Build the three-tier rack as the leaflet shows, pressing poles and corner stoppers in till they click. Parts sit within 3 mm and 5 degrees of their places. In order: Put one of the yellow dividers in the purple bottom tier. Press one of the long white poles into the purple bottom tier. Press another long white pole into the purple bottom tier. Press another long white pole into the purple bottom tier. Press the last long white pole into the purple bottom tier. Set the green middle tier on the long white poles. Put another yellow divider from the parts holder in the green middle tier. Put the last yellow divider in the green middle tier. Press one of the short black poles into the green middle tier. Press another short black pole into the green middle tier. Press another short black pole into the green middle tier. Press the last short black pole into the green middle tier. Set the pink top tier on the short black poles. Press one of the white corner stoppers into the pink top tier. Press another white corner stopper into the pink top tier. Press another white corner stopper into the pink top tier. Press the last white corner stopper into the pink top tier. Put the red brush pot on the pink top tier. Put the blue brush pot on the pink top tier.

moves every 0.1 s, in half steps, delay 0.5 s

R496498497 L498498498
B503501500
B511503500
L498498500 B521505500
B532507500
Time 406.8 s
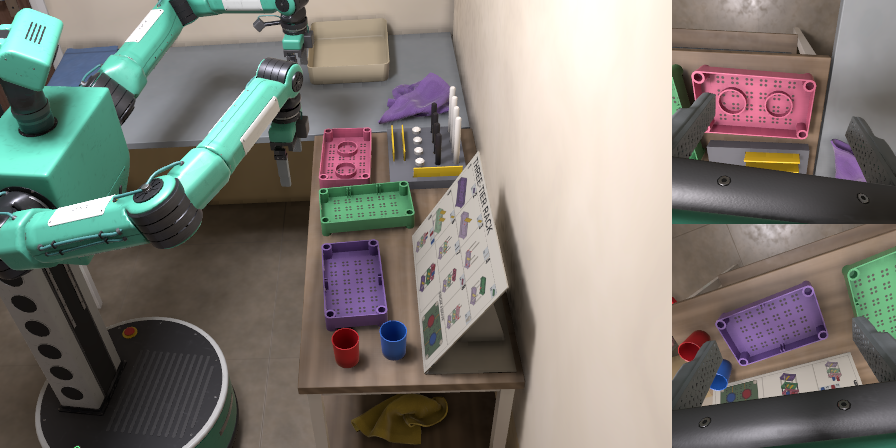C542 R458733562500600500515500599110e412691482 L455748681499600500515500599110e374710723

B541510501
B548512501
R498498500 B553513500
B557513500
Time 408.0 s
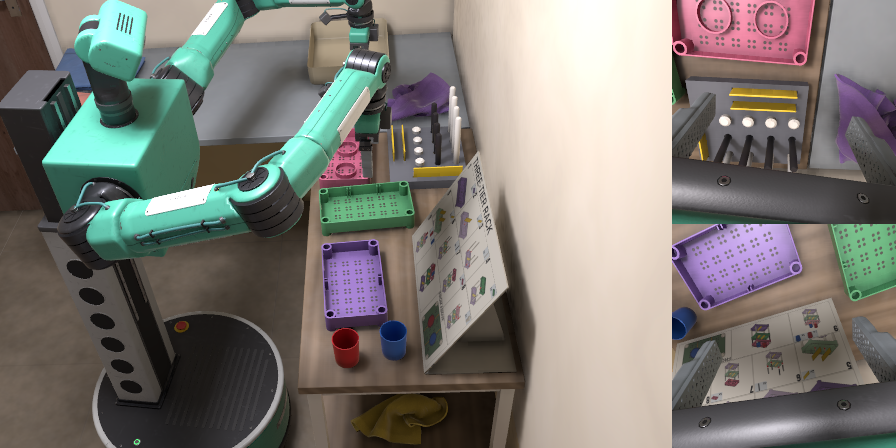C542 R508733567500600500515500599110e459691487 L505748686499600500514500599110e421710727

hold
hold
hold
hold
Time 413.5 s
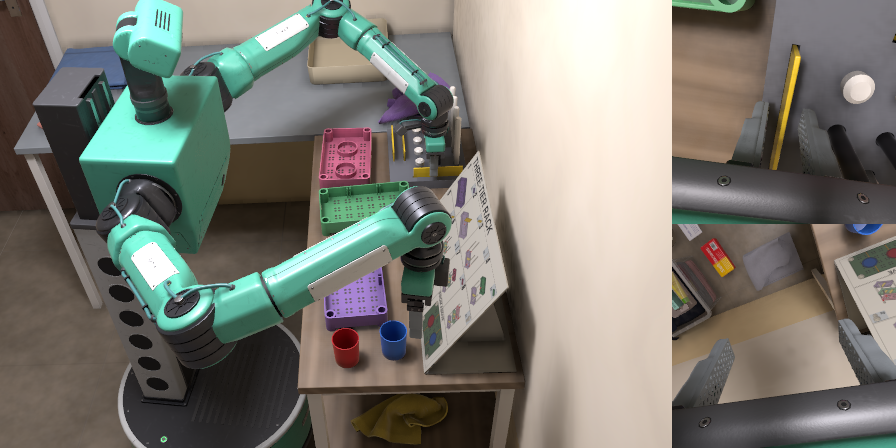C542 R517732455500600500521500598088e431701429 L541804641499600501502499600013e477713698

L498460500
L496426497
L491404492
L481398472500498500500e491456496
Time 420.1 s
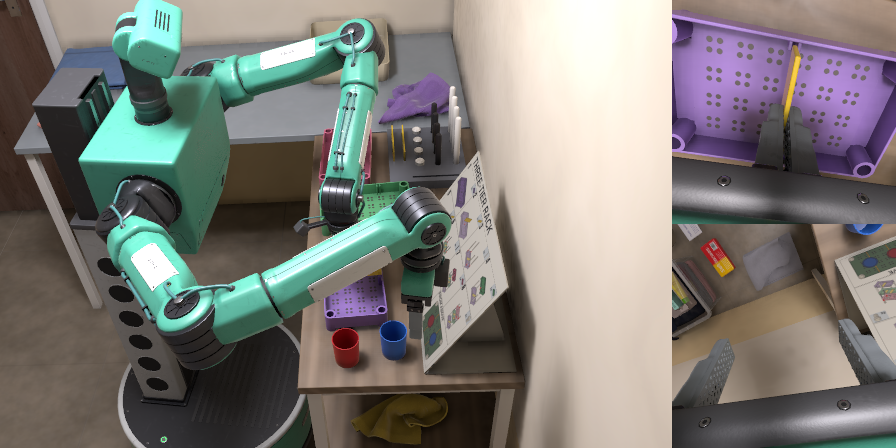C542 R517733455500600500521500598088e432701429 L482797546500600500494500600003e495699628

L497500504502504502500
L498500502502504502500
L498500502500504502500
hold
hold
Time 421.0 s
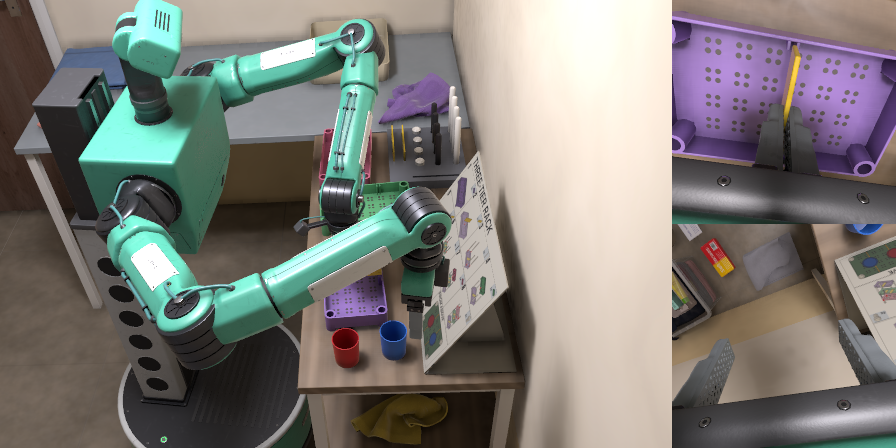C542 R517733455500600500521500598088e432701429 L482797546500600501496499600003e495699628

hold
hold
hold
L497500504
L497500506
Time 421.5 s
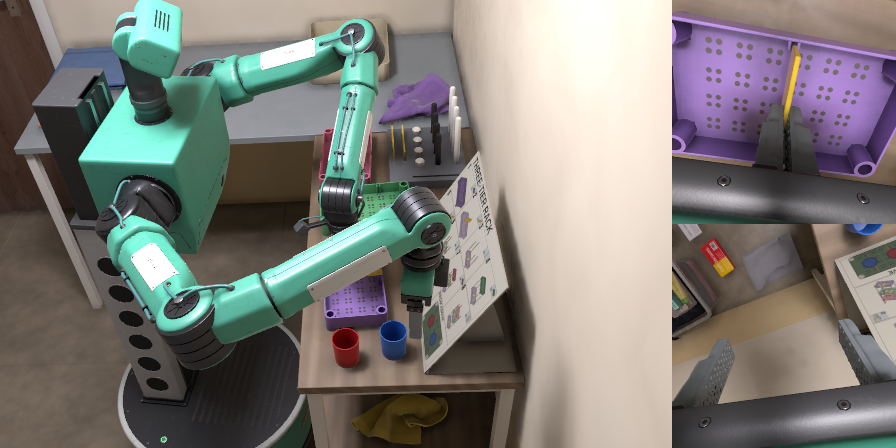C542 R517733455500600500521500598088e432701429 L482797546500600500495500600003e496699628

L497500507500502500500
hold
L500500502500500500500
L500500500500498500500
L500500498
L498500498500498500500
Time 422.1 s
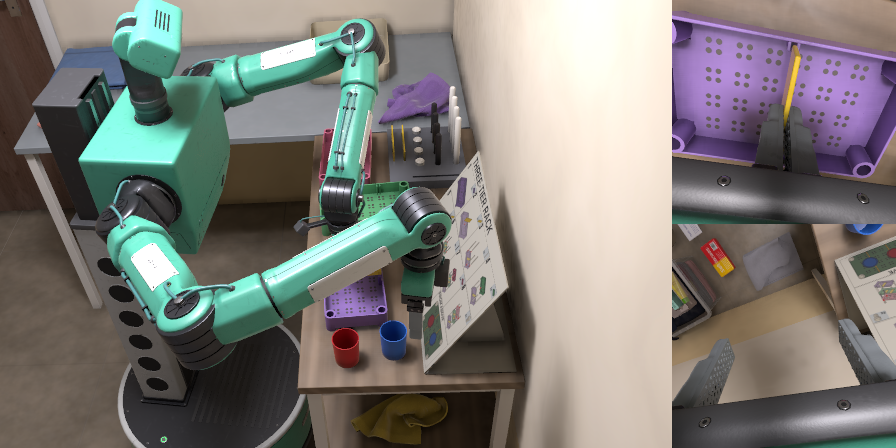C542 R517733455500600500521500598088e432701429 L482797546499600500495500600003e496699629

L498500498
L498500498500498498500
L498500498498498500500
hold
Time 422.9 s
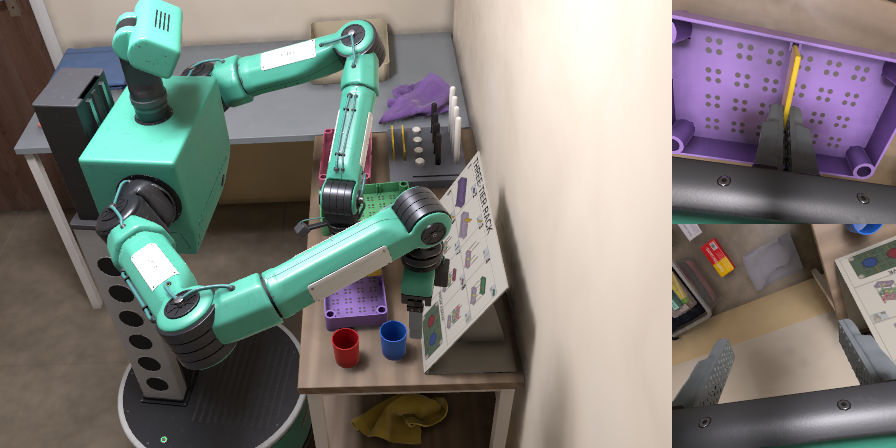C542 R517732455500600500521500598088e432701429 L482797546499600501494499600003e496699627

hold
L499500506
hold
hold
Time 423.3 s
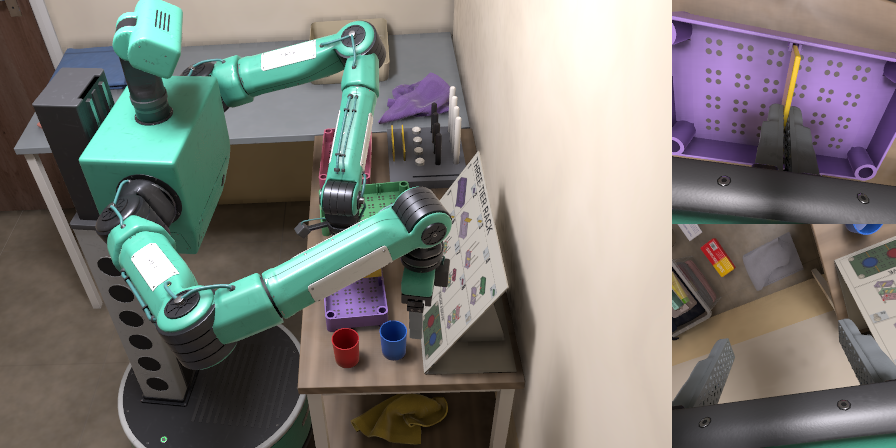C542 R517733455500600500521500598088e432701429 L482798545499600501495499600003e496700627

hold
L497502504
L497506504
L500510502
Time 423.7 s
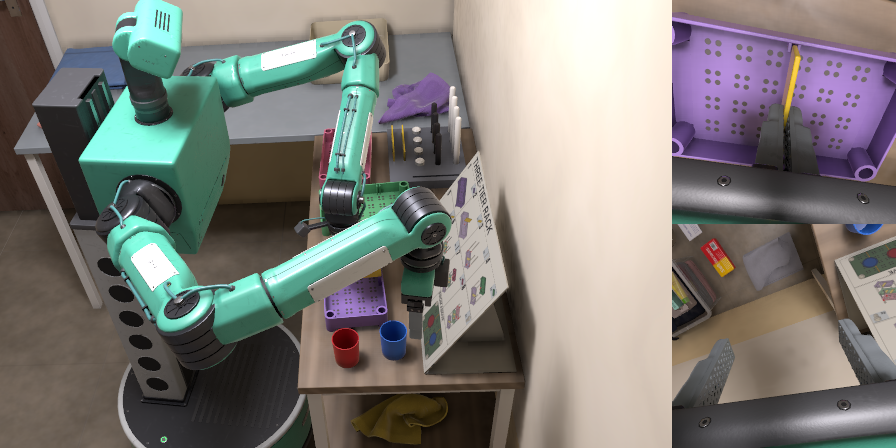C542 R517733455500600500521500598088e432701429 L482798546499600500495500600003e496700628

L500510502
L498510502
L498510502
L498510502
L500510502
L500510502
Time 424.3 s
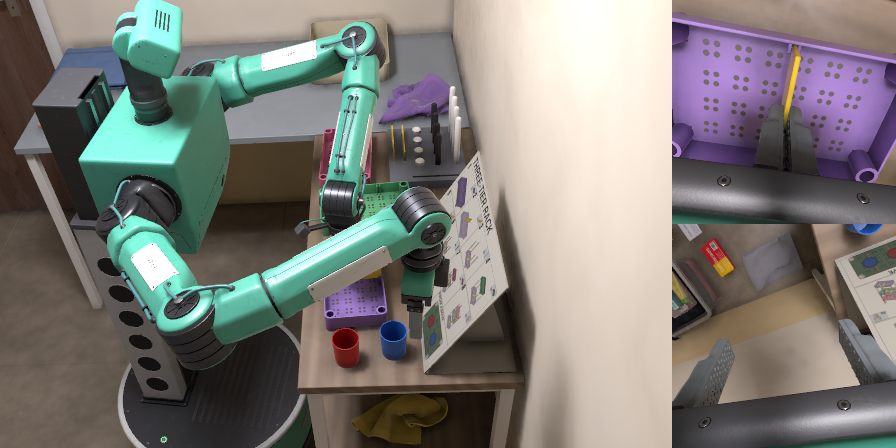C542 R517732455500600500521500598088e432701429 L482799546499600500495500600003e496701628

L498510502
L498510502
L499510504
L499506504
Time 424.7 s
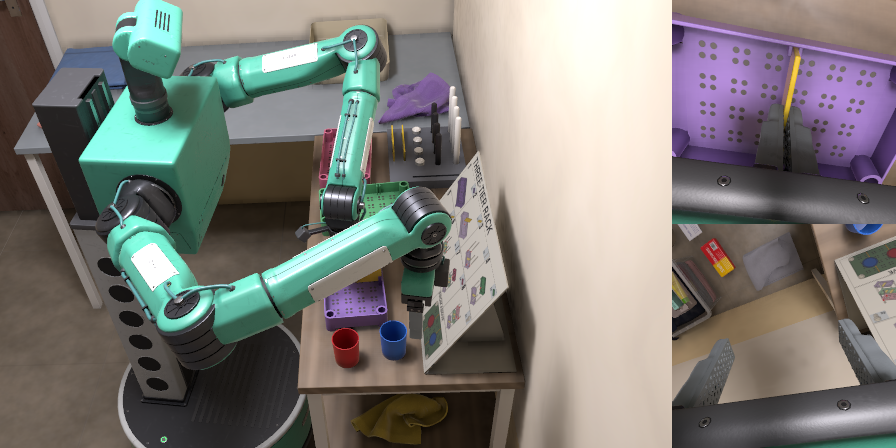C542 R517733455500600500521500598088e432701429 L482802546499600500495500600003e496703627

L498498502
L498498502
hold
hold
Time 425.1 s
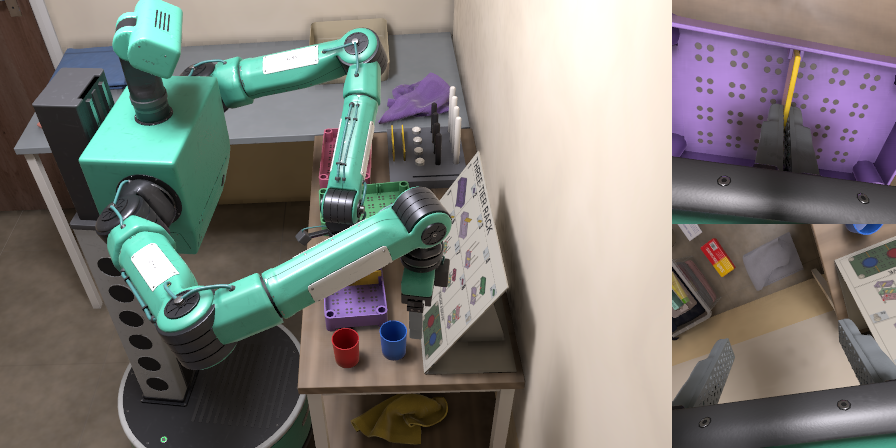C542 R517733455500600500521500598088e432701429 L482804546499600500495500600003e497704627

hold
hold
L500498502500500500523
hold
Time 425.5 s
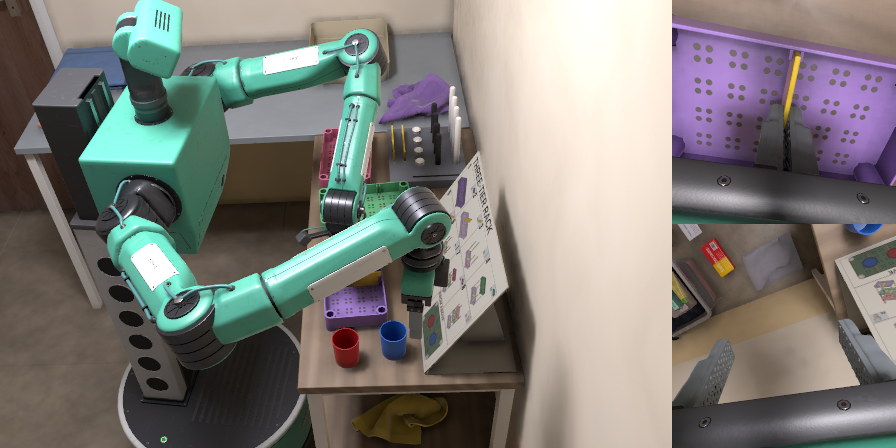C542 R517733455500600500521500598088e432701429 L482804546499600500495500600003e497705627

hold
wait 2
L498488502
L497470504
L502442509
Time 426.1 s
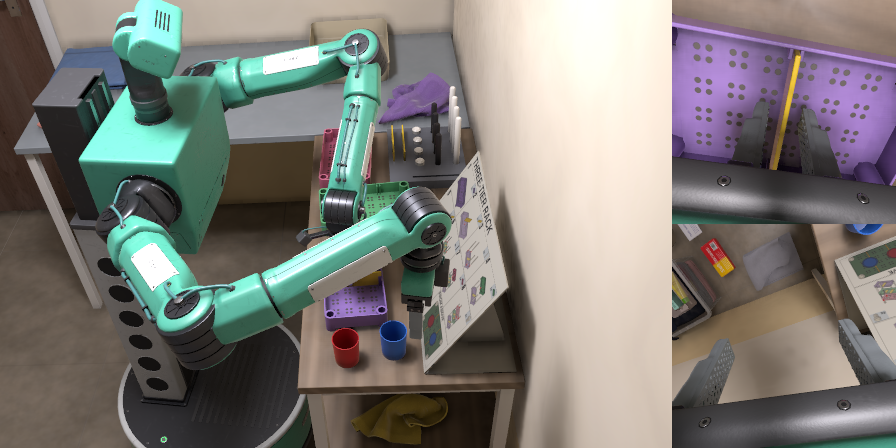C542 R517733455500600500521500598088e432701429 L482804546499600500495500600026e497705627

L509416518
L520406534e487450555
L533412551500498500506e485454568
L544428568e486470581
L550440577500500500500e485480587
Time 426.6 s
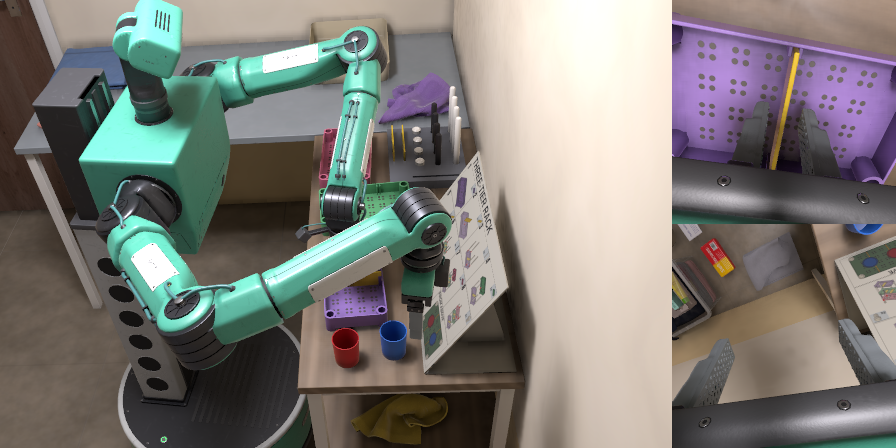C542 R517733455500600500521500598088e432701429 L482799546499600500495499600026e496701629

L555454584e484490591
L558464589e481496586
L560472589e482504584
L562476592e478504579
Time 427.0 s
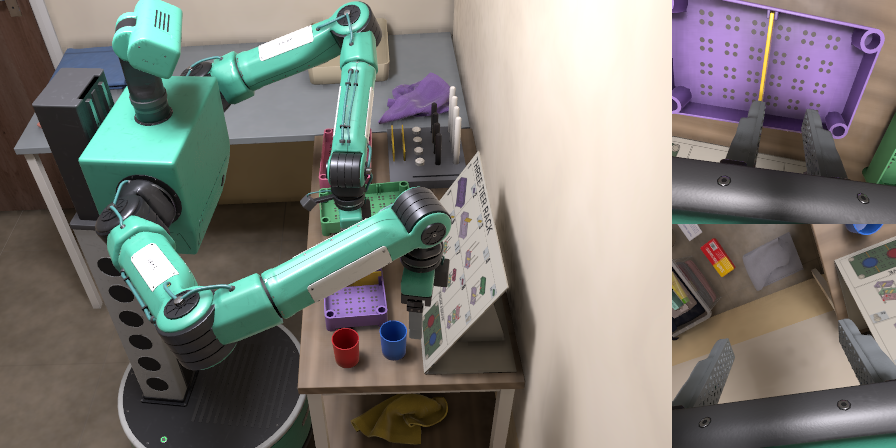C542 R517733455500600500521500598088e432701429 L489781556499600500495500600032e493692643

L562482592
L561486593
L561488593
L561488593e476514559
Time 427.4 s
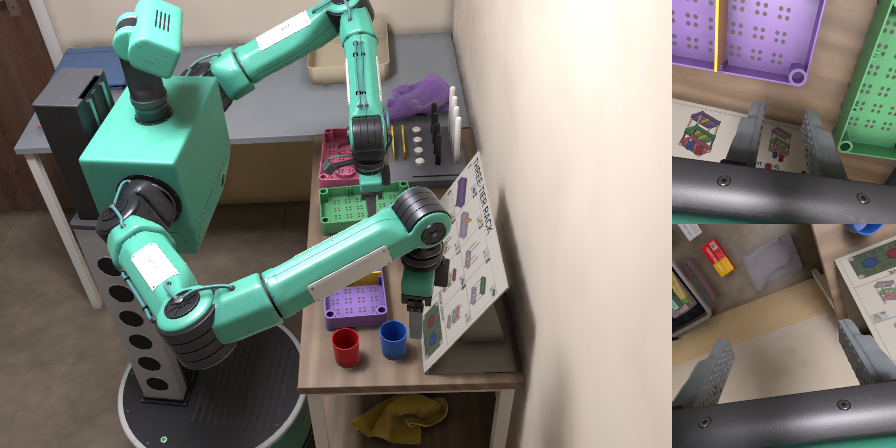C542 R517733455500600500521500598088e432701429 L501773573499600500495500600032e489690662

L562488592e478514551
L562488592e479514545
L560490591e480514541
L561488593e483516535
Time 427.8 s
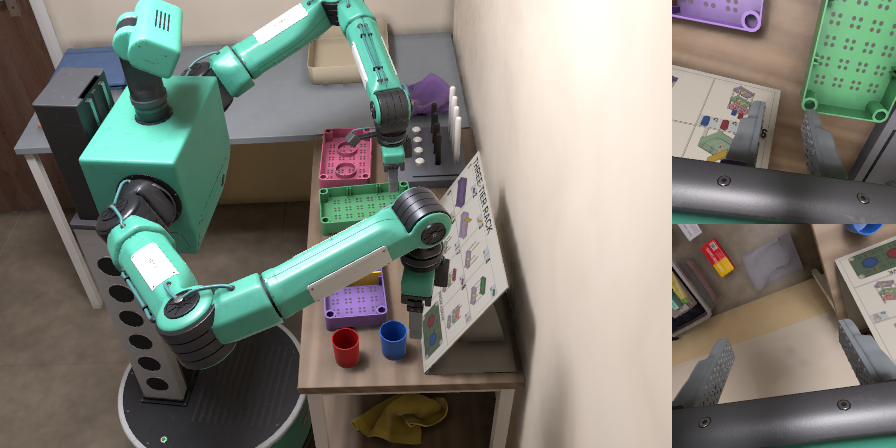C542 R517733455500600500521500598088e432701429 L514770592499600500495500600032e484693678

L562488592e484514531
L562490592e487514524
L562490592e490512518
L560490591e495514513
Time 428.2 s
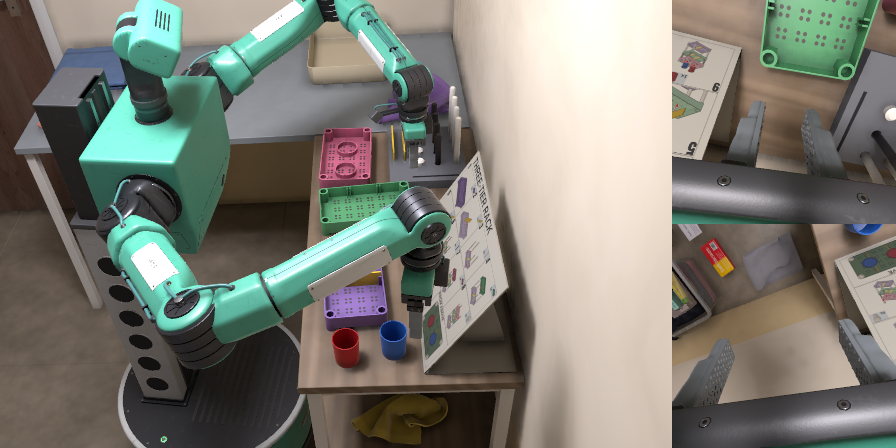C542 R517732455500600500521500598088e432701429 L528768611499600500495500600032e479696689

L559492593e498514510
L560494591e504514503
L557494583e507512497
L547498572e509512494
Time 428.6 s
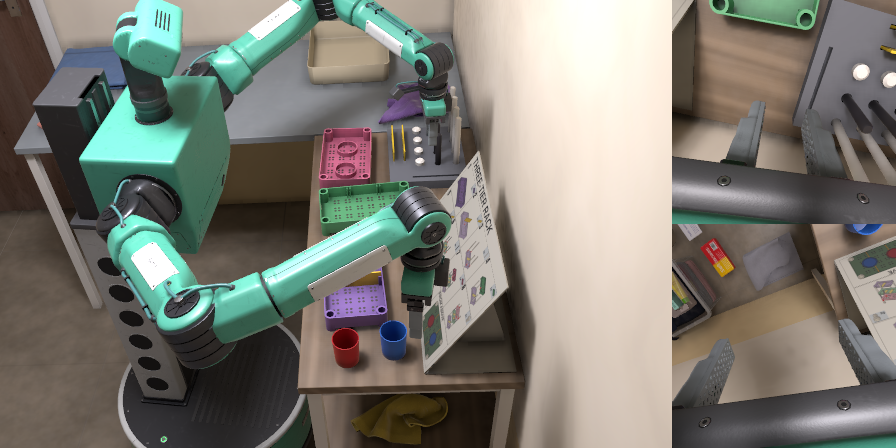C542 R517733455500600500521500598088e432702429 L541766630499600500495500600032e475698695

L531506549
L514514523
L503512505
hold
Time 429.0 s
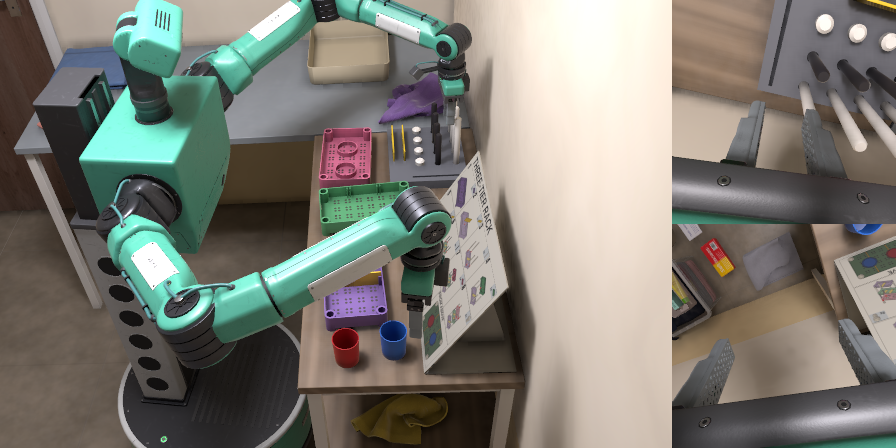C542 R517732456500600500521500598088e431701429 L554765648499600500495500600032e475701697

hold
hold
hold
hold
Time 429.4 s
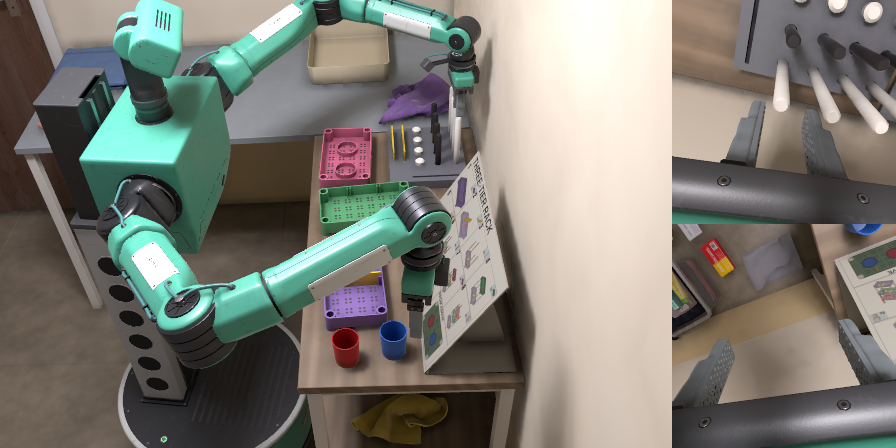C542 R517732456500600500521500598088e432702429 L558767655499600500495500600032e475703697

L496498499
L496498497
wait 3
L498514500
L498530500
L498548502
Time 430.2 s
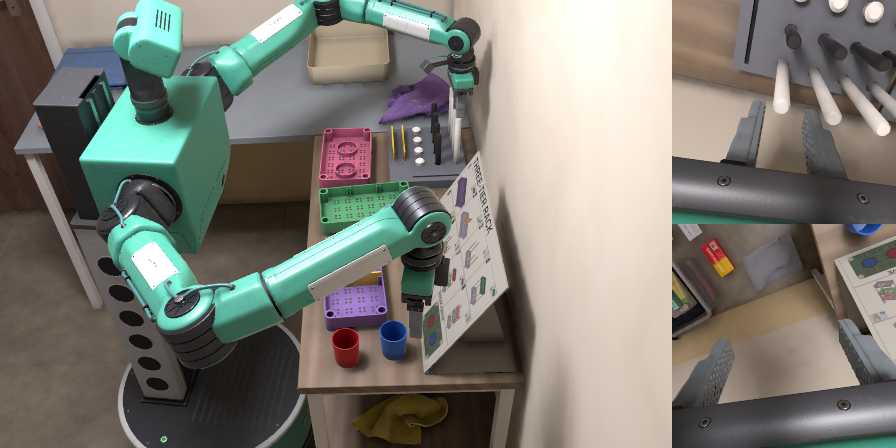C542 R517732456500600500521500598088e432702429 L558767654499600500495500600032e475703697

L500554502
L498546500
L498530500e507508493
hold
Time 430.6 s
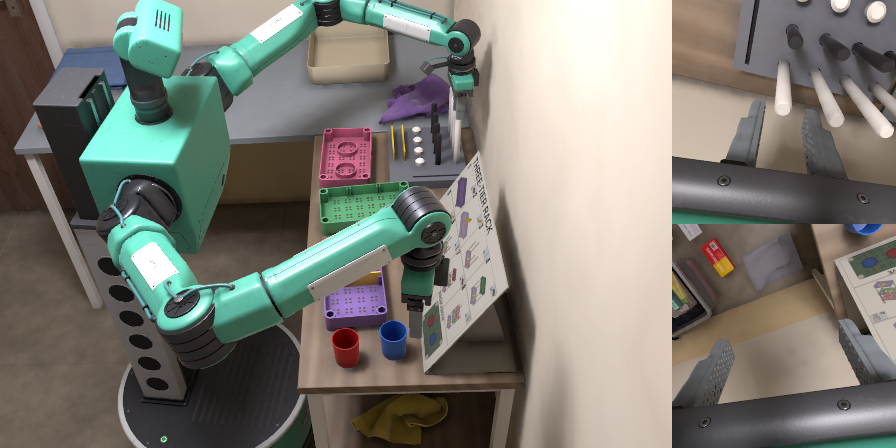C542 R517732456500600500521500598088e432702429 L558771654499600500495500600032e476704697

hold
L498498500
L498500500500500500468
hold
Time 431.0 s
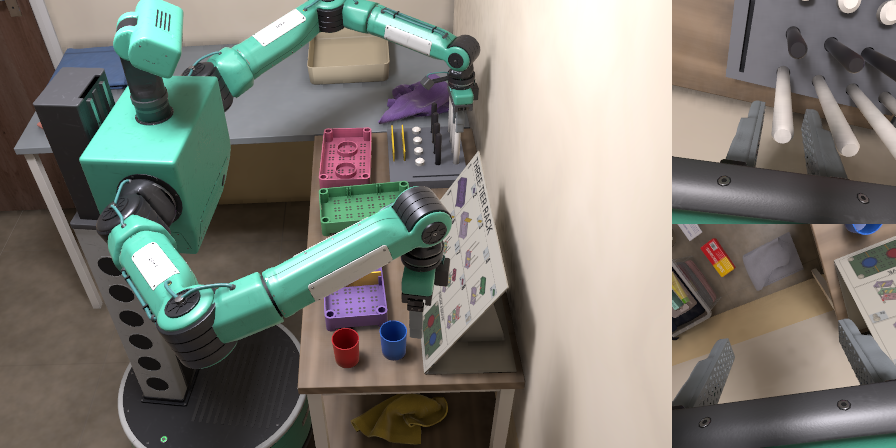C542 R517732456500600500521500598088e432701429 L558781654499600500495500600032e477708697

hold
L498496502
hold
hold
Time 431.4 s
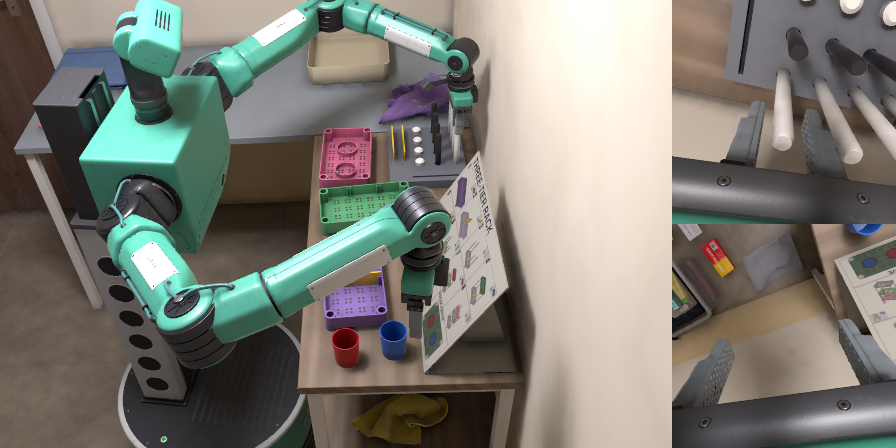C542 R517732456500600500521500598088e431701429 L558781654499600500495500600032e477708697

hold
hold
L498482500
L498462500
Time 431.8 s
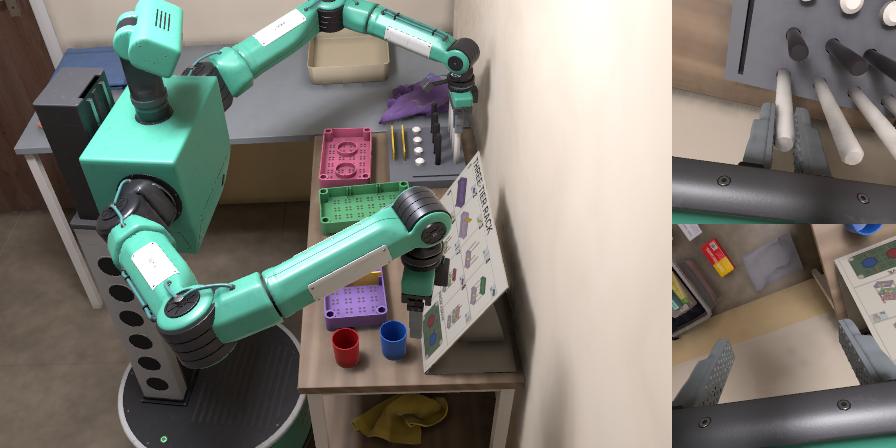C542 R517732456500600500521500598088e431701429 L558781654499600500495500600015e477708697

L495430495
L492408488
L484400468e497456485
L474410446
L464430422
L459452408
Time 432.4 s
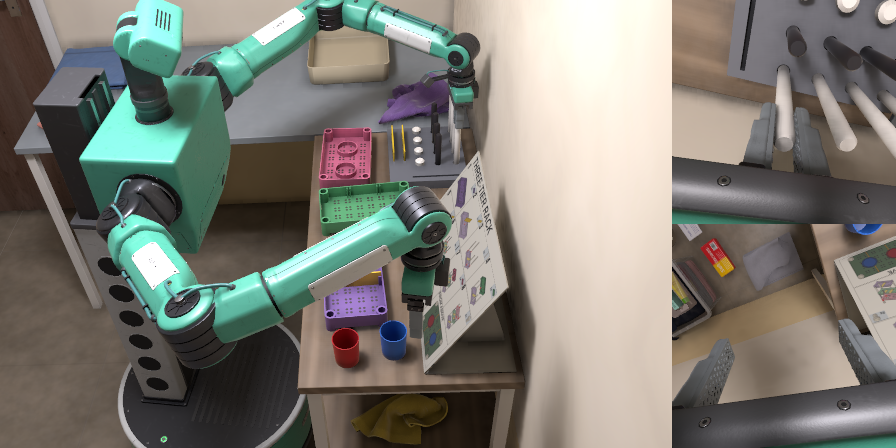C542 R517732456500600500521500598088e431701429 L558774654499600500495500600015e476706697

L456470402e515474466
L457482398e518476461
L455492395e521480457
L453498397e523486456
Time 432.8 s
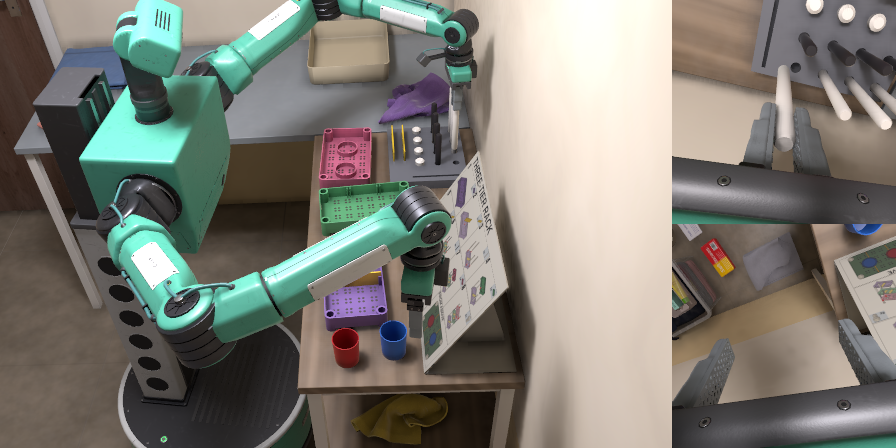C542 R517732455500600500521500598088e431701429 L553755641499600500495500600015e475697695

L453502397e524486452
L455506397e525488446
L455508397e526490440
L455510397e526492438
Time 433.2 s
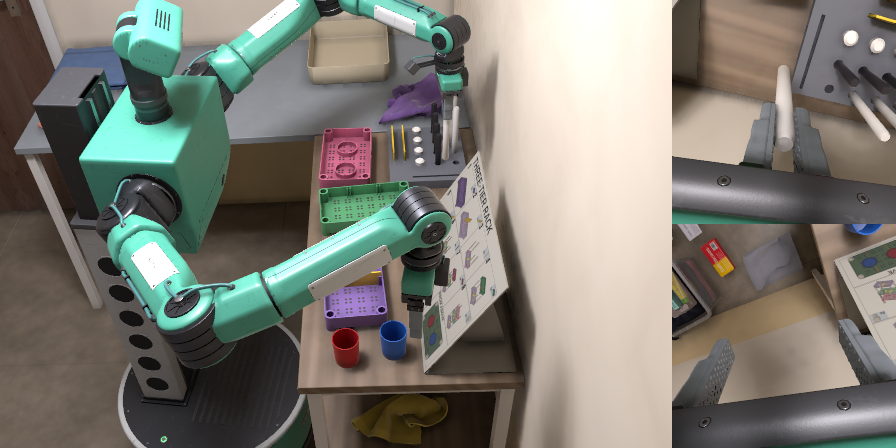C542 R517732455500600500521500598088e432701429 L545752623499600501495499600015e478692688

L455510397e527494434
L454510399e526494430
L454510399e522494427
L454512399e522496421
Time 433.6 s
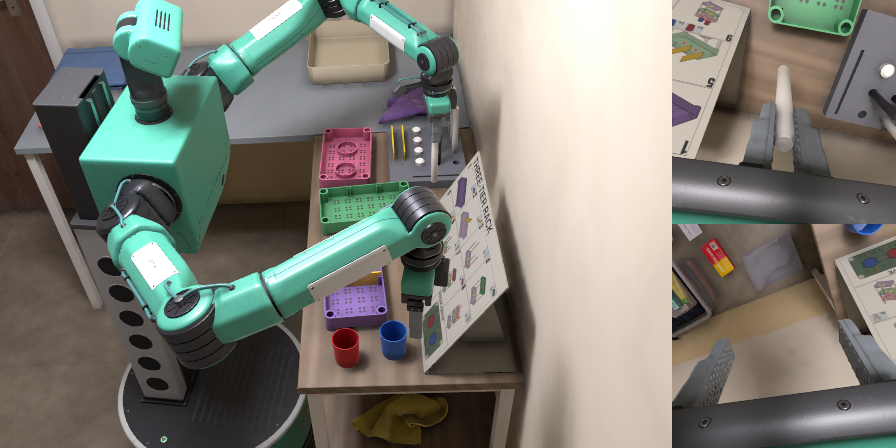C542 R517733455500600500521500598088e432702429 L536753601499600501495499600015e482689677

L455512397e520500416
L454510399e519502414
L454510399e515502413
L456512402e509502410
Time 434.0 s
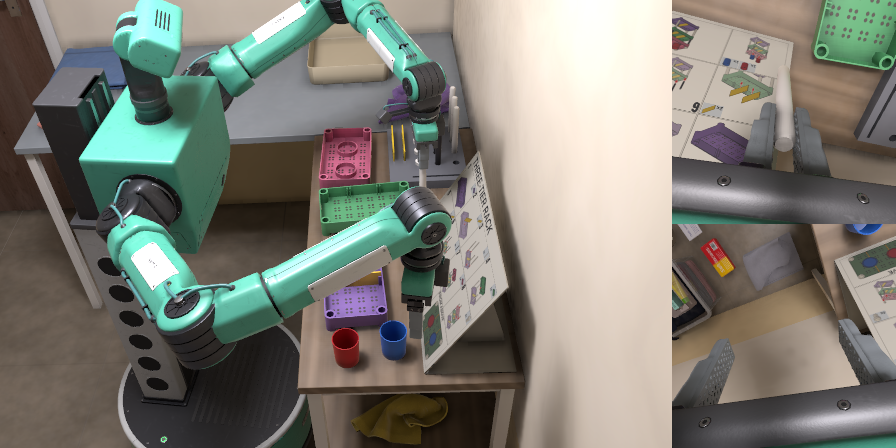C542 R517733455500600500521500598088e431701429 L527755580499600501495499600015e487686663

L454512399
L454512399
L454514399
L458516404e494512403
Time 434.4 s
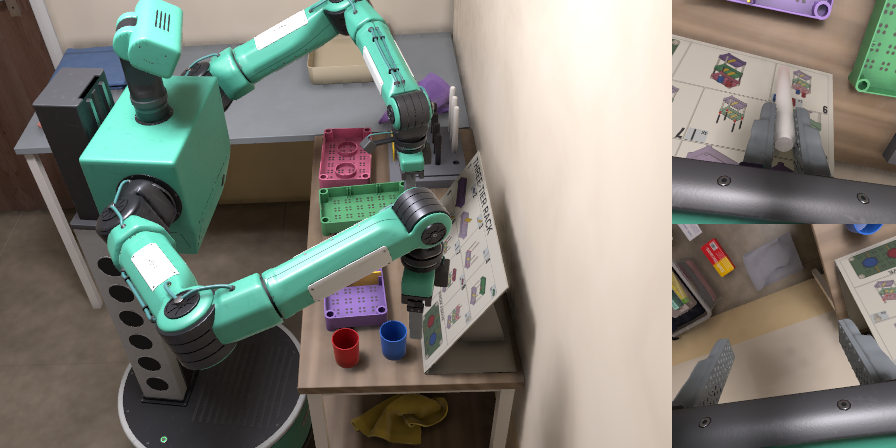C542 R517732455500600500521500598088e431701429 L518758558499600501495499600015e490686646

L462514413
L466514426
L475514450
L487514475
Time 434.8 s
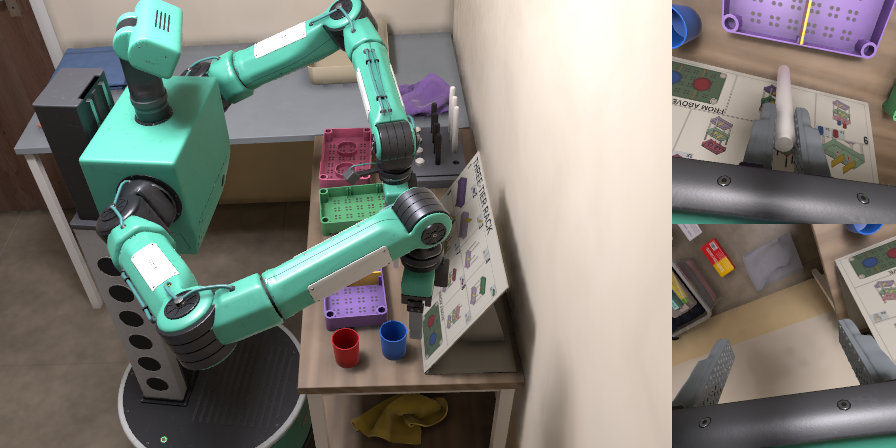C542 R517733455500600500521500598088e432701429 L508761537499600501495499600015e491687627

L495506493
hold
hold
L498498502
